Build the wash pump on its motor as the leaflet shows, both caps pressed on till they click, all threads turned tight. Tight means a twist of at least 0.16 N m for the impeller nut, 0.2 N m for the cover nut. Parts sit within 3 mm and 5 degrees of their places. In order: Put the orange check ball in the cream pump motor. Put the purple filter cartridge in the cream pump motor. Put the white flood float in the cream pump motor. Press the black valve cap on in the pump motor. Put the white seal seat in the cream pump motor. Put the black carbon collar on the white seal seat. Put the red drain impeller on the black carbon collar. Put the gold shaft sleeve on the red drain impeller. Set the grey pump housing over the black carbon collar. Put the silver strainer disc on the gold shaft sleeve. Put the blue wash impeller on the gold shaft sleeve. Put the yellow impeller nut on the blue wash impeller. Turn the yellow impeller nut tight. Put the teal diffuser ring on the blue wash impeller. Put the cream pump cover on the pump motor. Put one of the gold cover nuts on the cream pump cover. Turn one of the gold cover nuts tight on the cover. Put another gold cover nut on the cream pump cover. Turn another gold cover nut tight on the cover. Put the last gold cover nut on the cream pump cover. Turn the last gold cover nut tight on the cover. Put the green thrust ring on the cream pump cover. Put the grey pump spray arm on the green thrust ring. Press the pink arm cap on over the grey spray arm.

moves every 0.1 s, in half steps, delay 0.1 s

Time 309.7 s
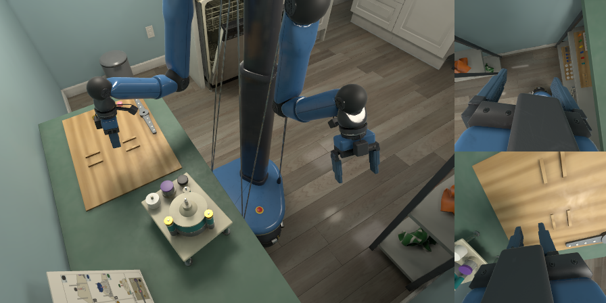C551 R382699431492599491454505588034e440672486 L585674368521588458403515481094e544674447

R412526580515452496500
R409528581511452494500
R409528581508454493500
R409526581506456496500
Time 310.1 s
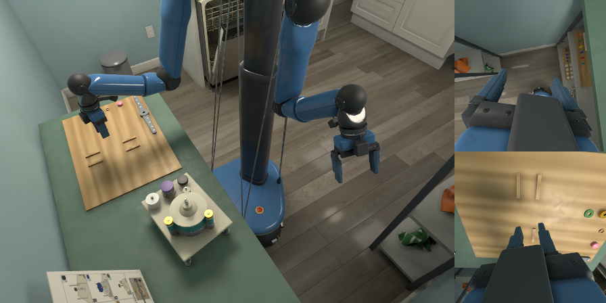C551 R363705448499600498425500566034e429669486 L585674368521588458403515481094e544674447

R407526580503456499500
R408526579502458501500
R408526579501462503500
R411526578501466503500
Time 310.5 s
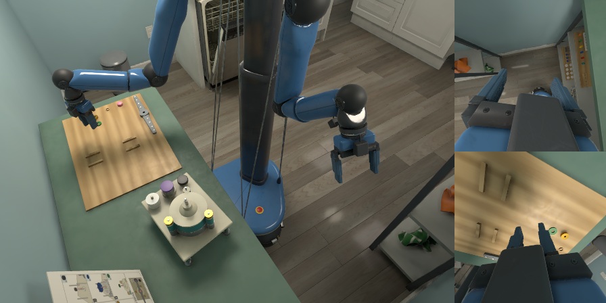C551 R343711466501600500408501539034e416665489 L585674368521588458403515481094e544674447

R415524573501468503500
R427520563501474503500
R441518552500482500500
R459516536500488500500
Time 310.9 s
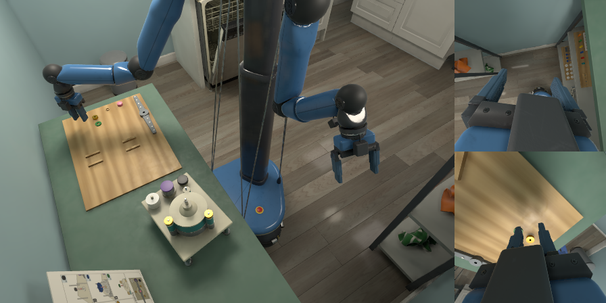C551 R326716481501600500402501518034e404658492 L585674368521588458403515481094e544674447

R477514520501494503500
R490510507501498503500
hold
R500500500
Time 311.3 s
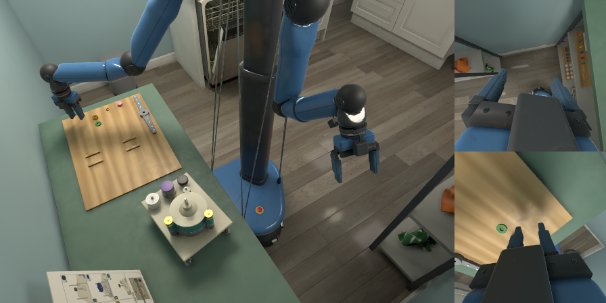C551 R321719485500600500401500514034e401657493 L585674368521588458403515481094e544674447

hold
hold
B493502502
B479505505
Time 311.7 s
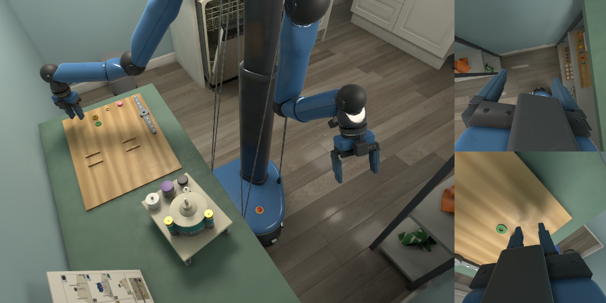C551 R322719485500600500401500514034e402657494 L585674368522588459403515481094e545674448

B465508508
B458509510
B461509509
B474506506
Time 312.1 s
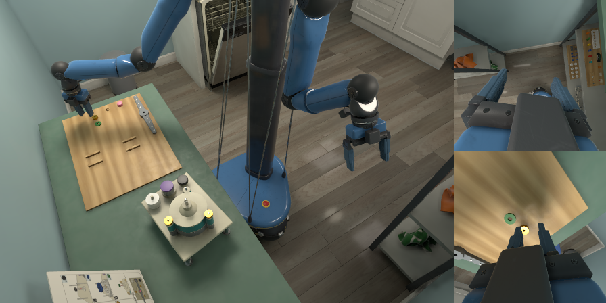C551 R335718493500600500401500511034e413657503 L601674384522588459403514478094e558674461

B490503503
hold
hold
hold
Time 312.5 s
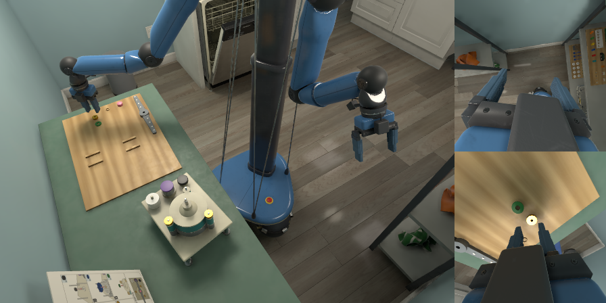C551 R335719492500600500401500511034e415657504 L602675384523588459404515478094e560674463

hold
hold
hold
hold
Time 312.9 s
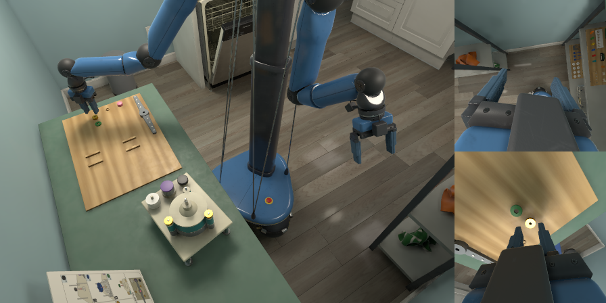C551 R337718494500600500401500511034e415657504 L604674386523588459404514478094e560674463

hold
hold
R497508496 B500500500
R500508500
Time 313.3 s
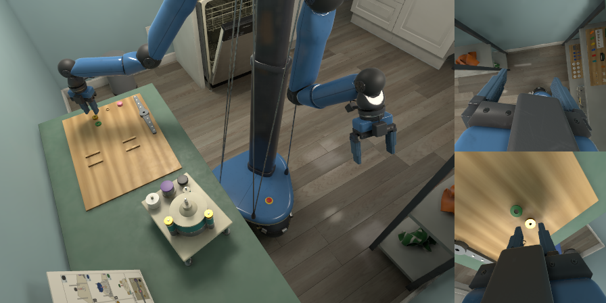C551 R335720492500600500401500511034e415657504 L602675385523588459404515478094e560674463

R499506502
R498506499
hold
hold
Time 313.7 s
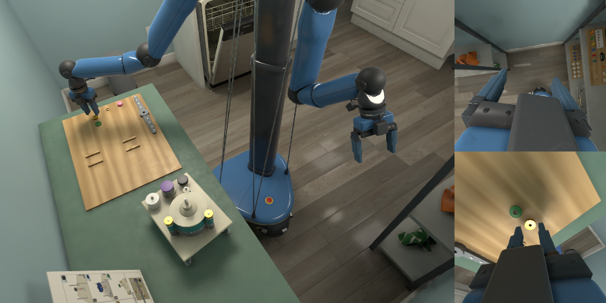C551 R336721493500600500401500511034e414656504 L603674386523588459404515478094e560674463

hold
hold
hold
hold
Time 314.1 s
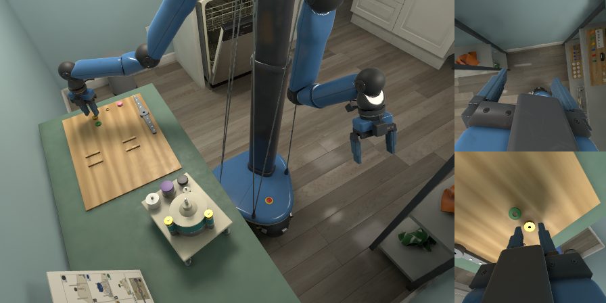C551 R335721492500600500401500511034e414656504 L603674385523588459404515478094e560674463

hold
hold
hold
hold
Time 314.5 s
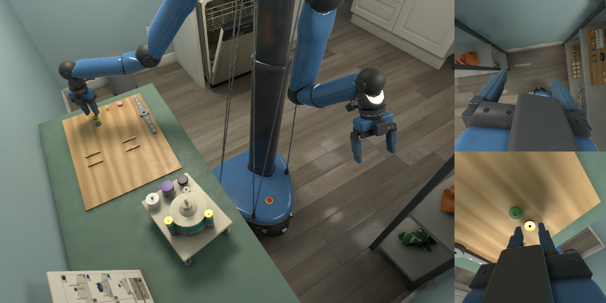C551 R335721492500600500401500511034e414656504 L603674385523588459404515478094e560674463

R501510503
R503520504
R504524502
R502522501
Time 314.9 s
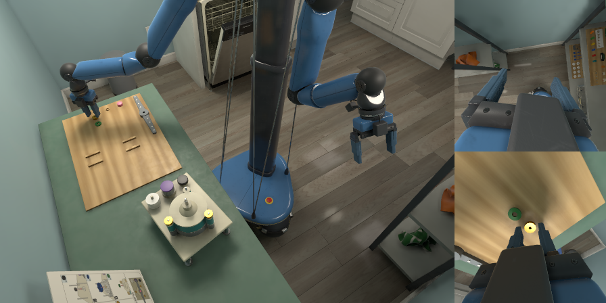C551 R336725493500600500401500511034e414656504 L603674385523588459404515478094e560674463

R500520500
R500516500
R500508500
R500502500
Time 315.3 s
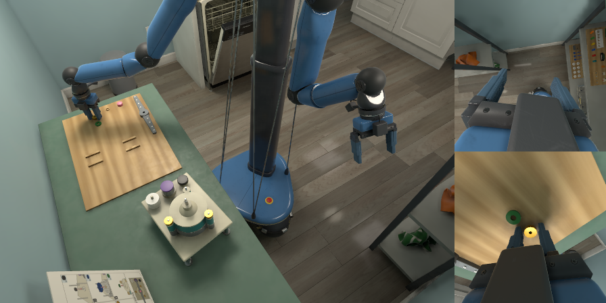C551 R336729493500600500401500511034e414655504 L603674385523588459404515478094e560674463

hold
R500500500500500500482
hold
hold
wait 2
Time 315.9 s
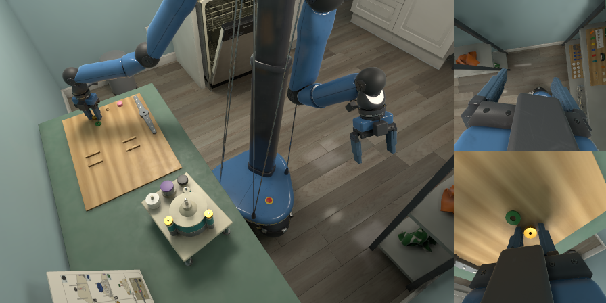C551 R336729493500600500401500511024e413655504 L603674385523588459404515478094e560674463

hold
hold
hold
R506484496500500500490
R514472489500498500500
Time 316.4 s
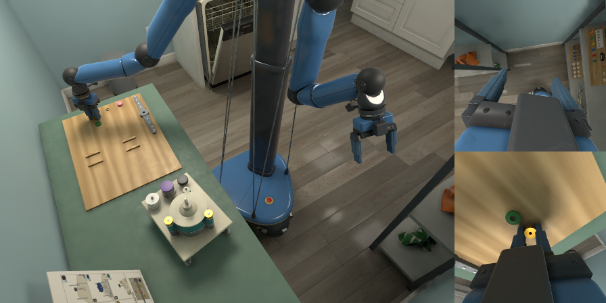C551 R336726492500600500401500511023e414656504 L603674385523588459404515478094e560674463

R531474472500492500500
R547478456500484500500
R564478439500476500500
R577474425501470498500
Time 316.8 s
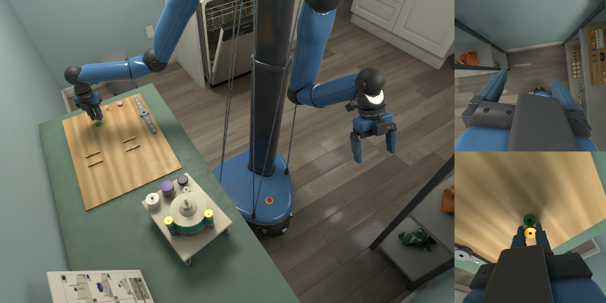C551 R348721481499600500400499496023e424662501 L603674385523588459404515478094e560674463

R584474420501466498500
R585474418500464500500
R585474418498462499500
R585472418499460497500
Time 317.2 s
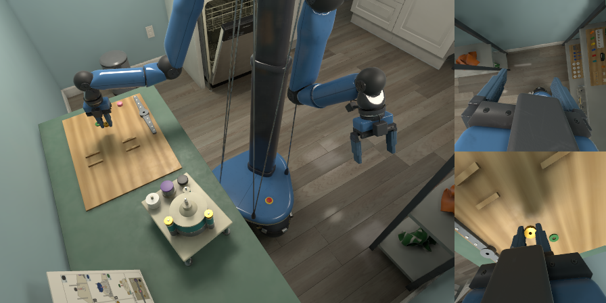C551 R364716465499600500404499472023e437667497 L603674385523588459404515478094e560674463

R585472418501458498500
R585472418501456498500
R585474416499456497500
R585472416498454499500
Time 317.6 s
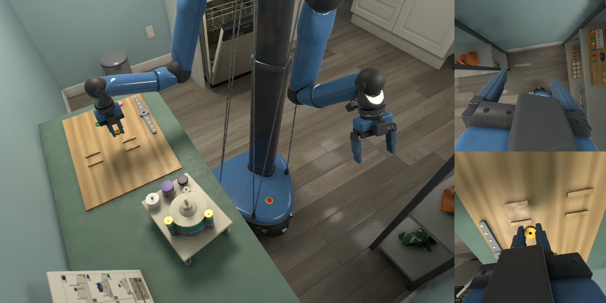C551 R383710447500600501418500443023e445669494 L603674385523588459404515478094e560674463

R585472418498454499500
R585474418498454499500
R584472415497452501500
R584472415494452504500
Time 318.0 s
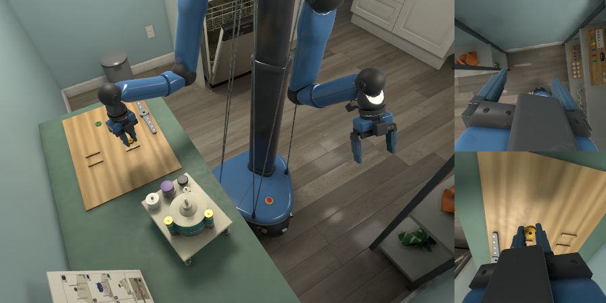C551 R401704429499600499443499418023e450669489 L603674385523588459404515478094e560674463

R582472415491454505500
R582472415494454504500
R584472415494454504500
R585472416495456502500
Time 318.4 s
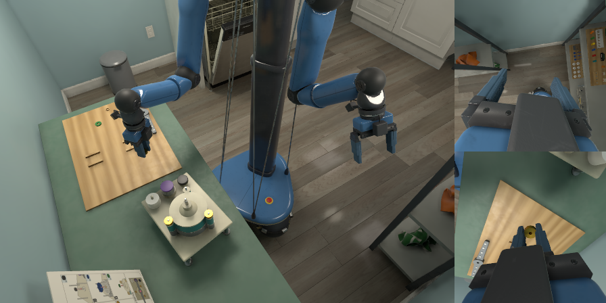C551 R420698410496600494476493403023e454668481 L603674385523588459404515478094e560674463

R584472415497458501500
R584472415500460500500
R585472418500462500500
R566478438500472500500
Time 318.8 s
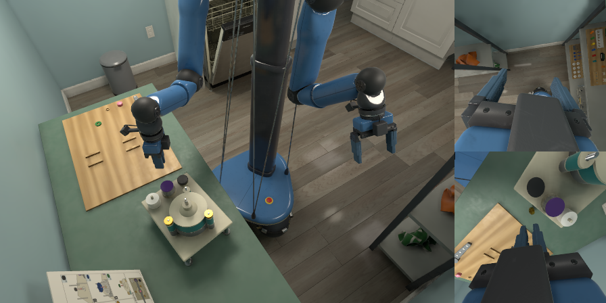C551 R439692392497600492507493400014e458662468 L603674385523588459404515478094e560674463

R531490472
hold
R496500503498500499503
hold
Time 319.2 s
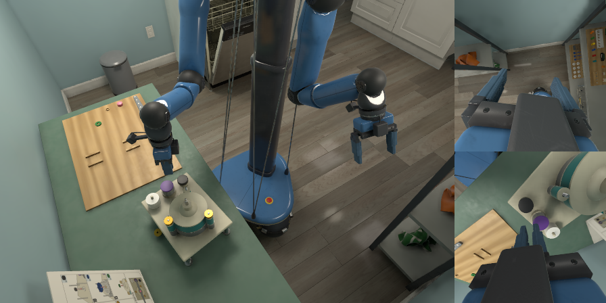C551 R442690388498600492512492401014e459661466 L603674385523588459404515478094e560674463

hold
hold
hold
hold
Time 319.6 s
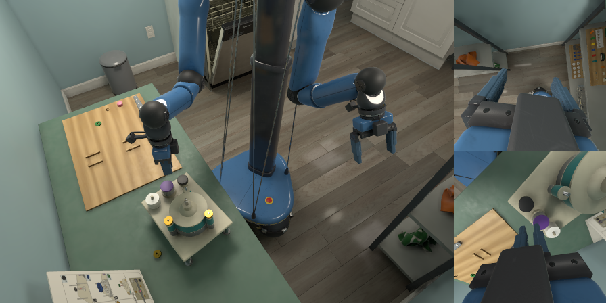C551 R442690388498600492512492401017e459661466 L603674385523588459404515478094e560674463

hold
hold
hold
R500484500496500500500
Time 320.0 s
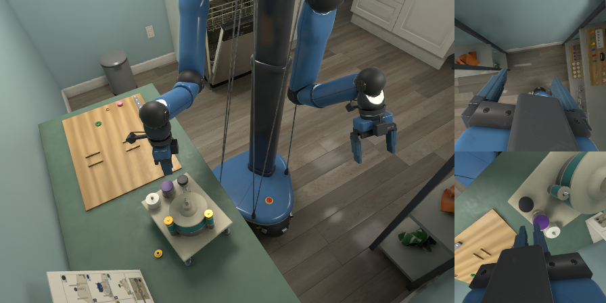C551 R442690388498600491512492401017e459661466 L603674385523588459404515478094e560674463

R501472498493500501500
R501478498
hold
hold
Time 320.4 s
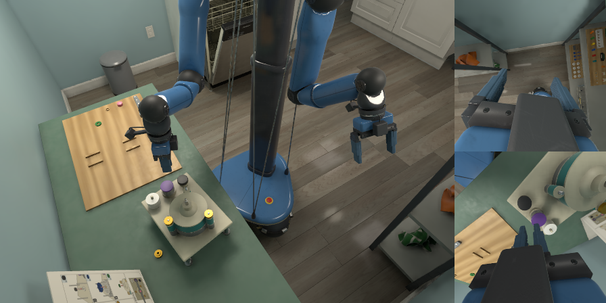C551 R442686388497599489512489401017e459661466 L603674385523588459404515478094e560674463

hold
B502501500
B506505500
B513510500
B520514500
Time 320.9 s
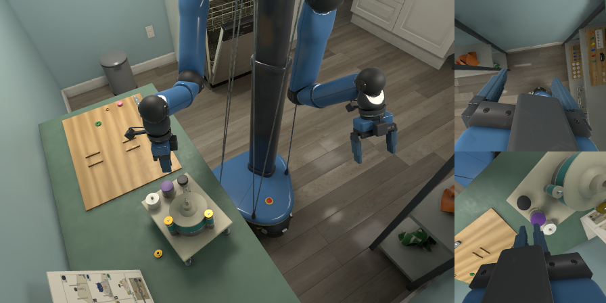C551 R442686386497599488512489401017e459661462 L603674384523588459404515478094e560674460

R502502492 B526518500
B530521499
B533524499
B534525500
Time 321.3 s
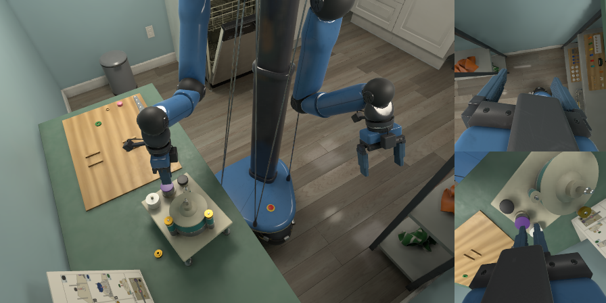C551 R444686369497599489512489401017e461661447 L605675366523588459404515478094e562674444

B534525500
B533523500
B530521500
B526519499
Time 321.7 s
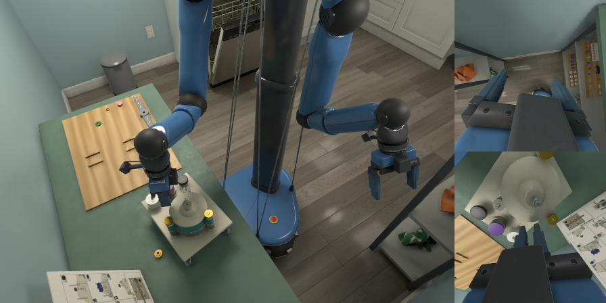C551 R446686353497599489512489401017e463661429 L607675350523588459404515478094e564674426

B521515499
B514510500
B507505500
hold
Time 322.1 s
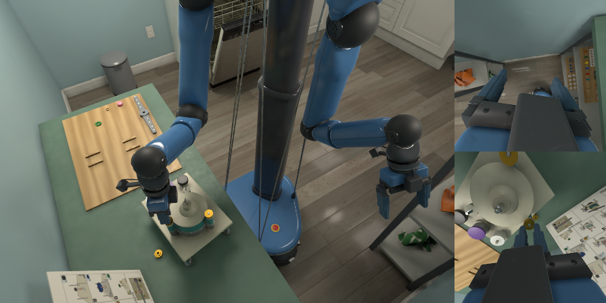C551 R447687342497599489512490401017e464661421 L608675339523589460404515478094e565674418

hold
hold
hold
hold
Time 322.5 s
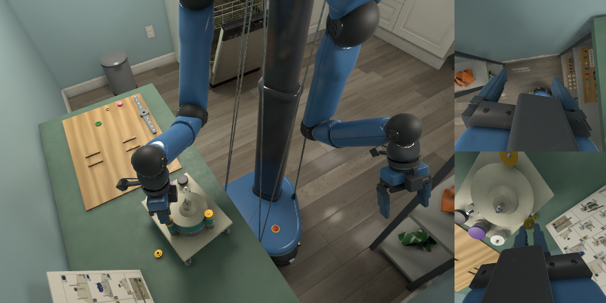C551 R447686344497599489512489401017e463661421 L608674341523588459404515478094e565674418

hold
hold
hold
hold
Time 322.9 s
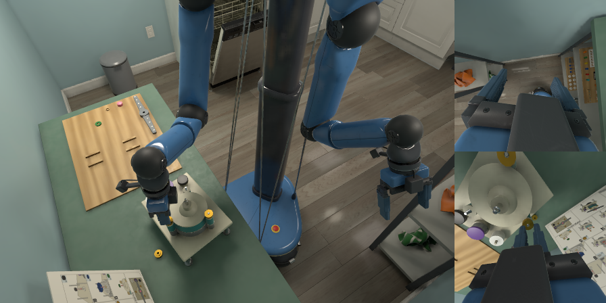C551 R447686343497599489512489401017e464661421 L608675340523588459404515478094e565674418

R493496497497494501503
R484496488496486503509
R472504480504472502500
R463518476513460501516
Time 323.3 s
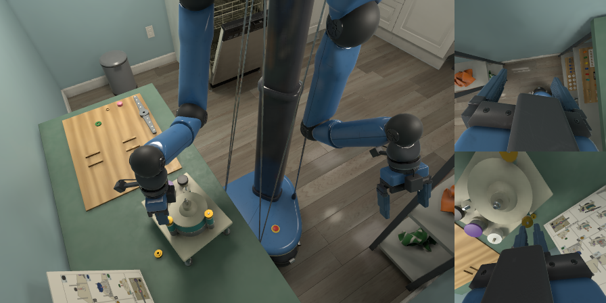C551 R445686342497599488520488403020e462660419 L608674340523588459403515478094e565674418

R459546474515458500500
R462570478513462500504
R468570483509468500500
R475558486504476500500
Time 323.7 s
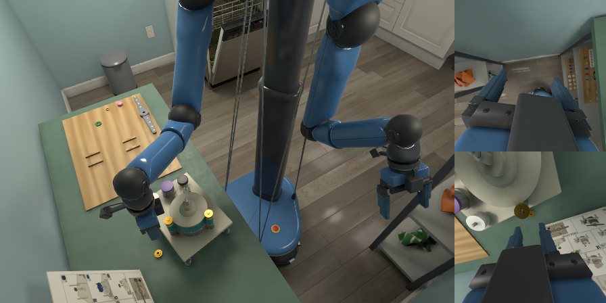C551 R435699336500600499550499414037e457654412 L608674340523588459404515478094e565674418

R485544493502486501500
R493528497500494500500
R498514499
hold
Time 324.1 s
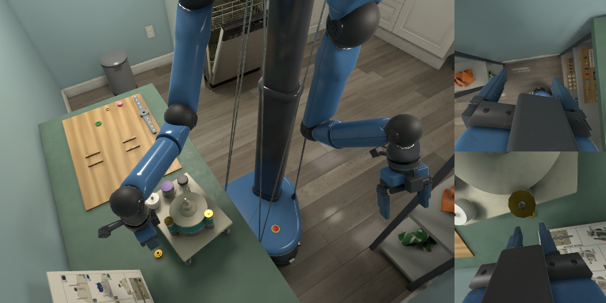C551 R433706335500600500556500417037e456653411 L608674340523588459404515478094e565674418

hold
hold
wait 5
R501498498
hold
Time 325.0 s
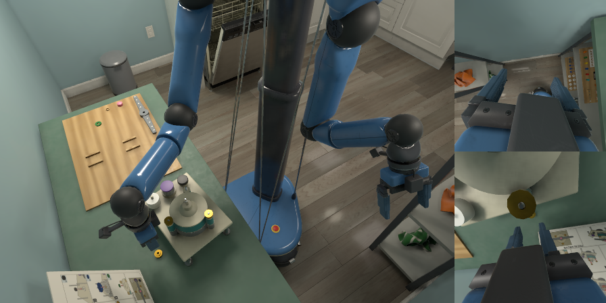C551 R433706335500600500556500417037e456653411 L608674340523588459404515478094e565674418

hold
R500500500
hold
R500502500
R503514499
R504530497
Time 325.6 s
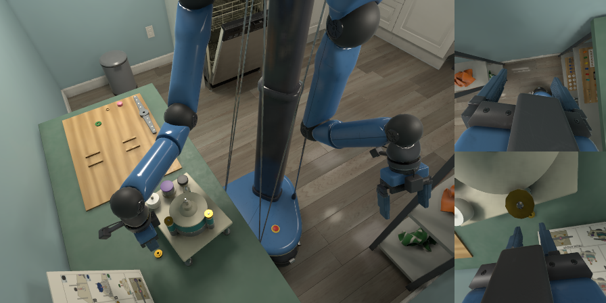C551 R433707334500600500556500417037e456653411 L608674340523588459404515478094e565674418

R504544497
R501550498
R500552500
R499550502
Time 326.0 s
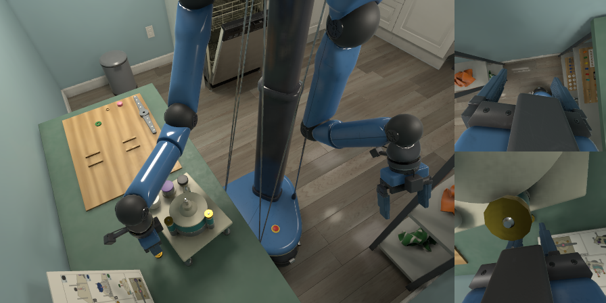C551 R434717334500600500556500417037e456652410 L608674340523588459404515478094e565674418

R499544502
R500536500
R500528500
R500522500
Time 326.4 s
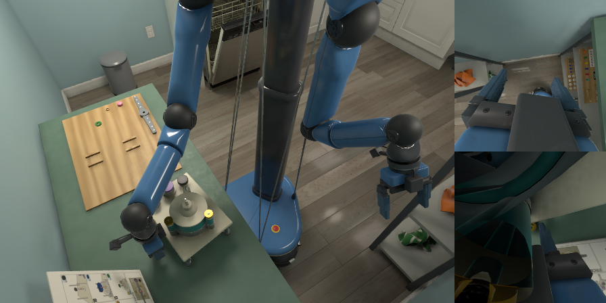C551 R434726334500600500556500417037e456651409 L608674340523588459404515478094e565674418

R500520500
R500518500
R500510500
R500502500
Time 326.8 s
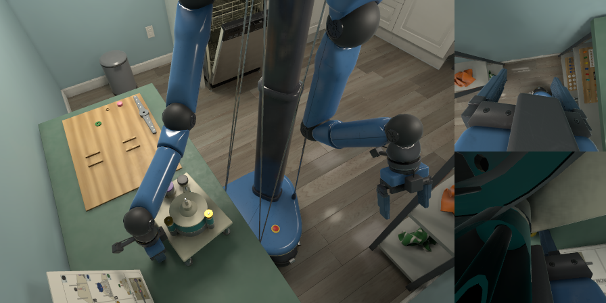C551 R434731334500600500556500417037e456650408 L608674340523588459404515478094e565674418

hold
R502500501500500500476
hold
hold
hold
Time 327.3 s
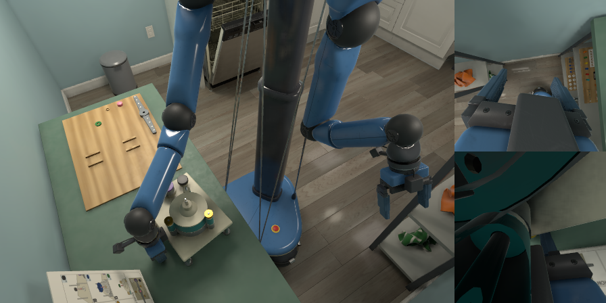C551 R434731334500600500556500417023e456650408 L608674340523588459404515478094e565674418

hold
hold
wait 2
R500482500
R500462500
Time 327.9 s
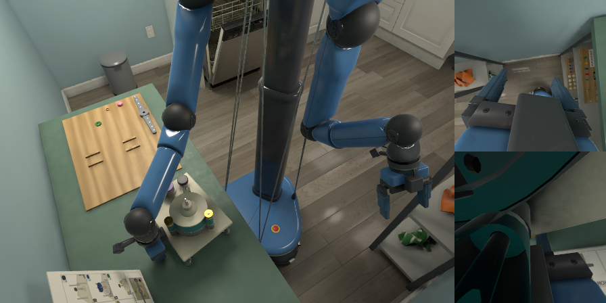C551 R434729334500600500556500417024e456651408 L608674340523588459404515478094e565674418

R499452502
R499448502
R500446500
R499448502
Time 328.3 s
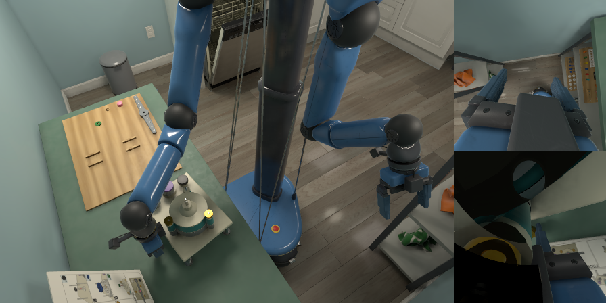C551 R434719334500600499556500417024e457653411 L608674340523588459404515478094e565674418

R495450506502502501500
R488454512502506501500
R476472522500524500500
R467488533500542500500
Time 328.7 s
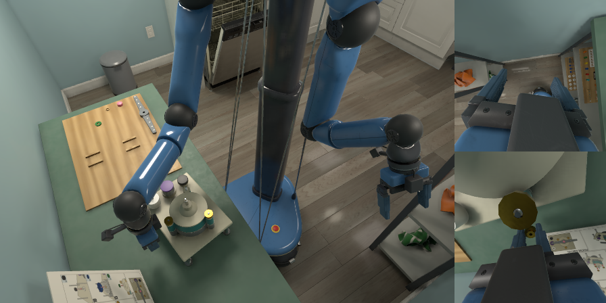C551 R431709337499600500548500413023e456654413 L608675340523588459404515478094e565674418

R459498541501556498500
R455502545501564498500
R455502545500566500500
R457502544500566500500
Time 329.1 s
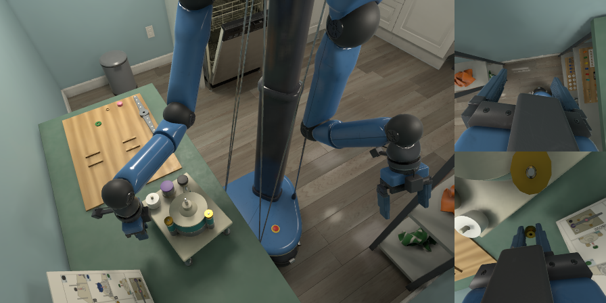C551 R423709345500600500510500401024e453658419 L608674340523588459403515478094e565674418

R458502542502566501500
R456502543502566501500
R450504552500566500500
R444504558500568500500
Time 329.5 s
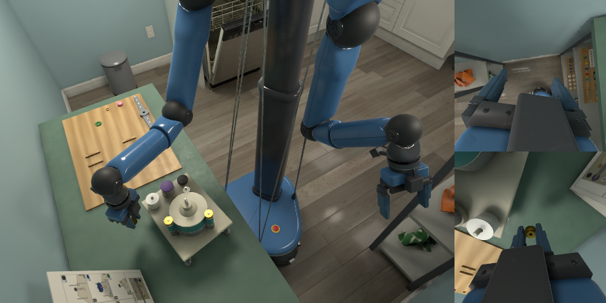C551 R411710356500600500454500411023e450661426 L608675340523588459403515478094e565674418

R442502559500568500500
R442502559500566500500
R447504552502566501500
R452504546502566501500
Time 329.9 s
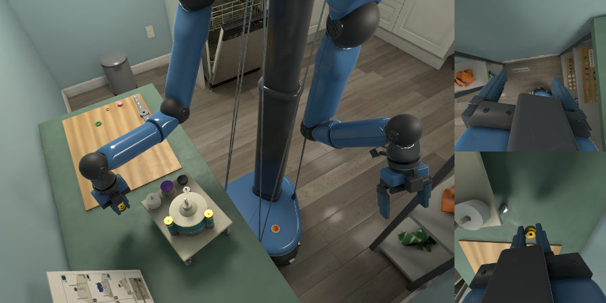C551 R400710368500600499420500440023e447663432 L608674340523588459403515478094e565674418

R456502543500566500500
R458500542500566500500
R458502542502566501500
R455502545502566501500
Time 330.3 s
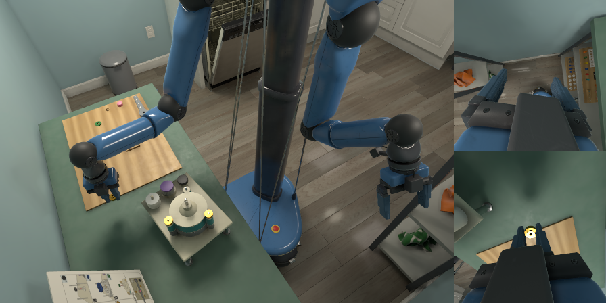C551 R390711377500600500401500487024e444663436 L608674340523588459403515478094e565674418

R450502552500568500500
R445502556500566500500
R443504555500566500500
R445502552499566502500
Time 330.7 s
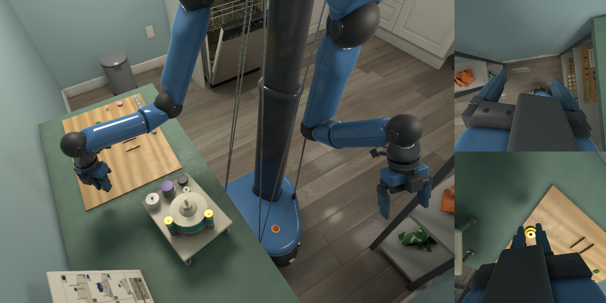C551 R379712389501600500407501538023e439663440 L608674340523588459403515478094e565674418

R451500548501564503500
R460502543502560501500
R465502537500552500500
R470502532500542500500
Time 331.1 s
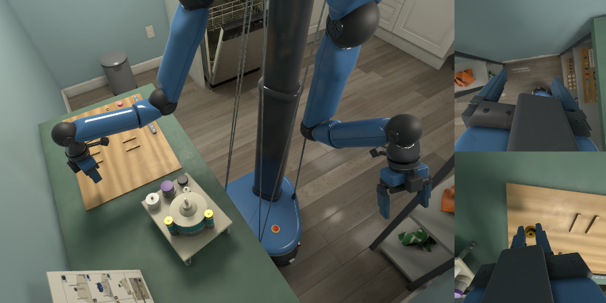C551 R368712400500600500439500579024e435662443 L608674340523588459403515478094e565674418

R479506521500526500500
R488510512500512500500
hold
hold
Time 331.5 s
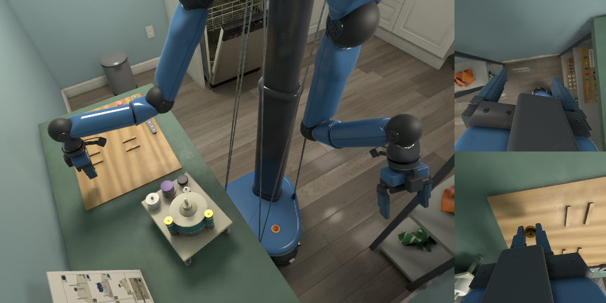C551 R365714403500600500450500586023e433661444 L608674340523588459404515478094e565674418

hold
R500500500500500500500 B498501500
B493504500
B486509500
